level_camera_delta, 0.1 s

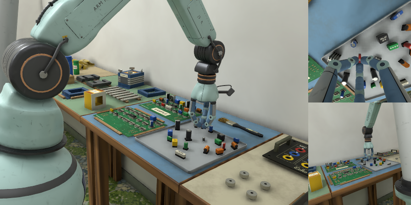R 180 367 891, 0 100 1, -39 1 -92, 3, tips 0 -11 146, 9 6 147, -7 4 145. Base. Camera 411, 1 31 95, 100 -3 0

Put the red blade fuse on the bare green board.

R485475507500487500497t500503499i496497498m502499499
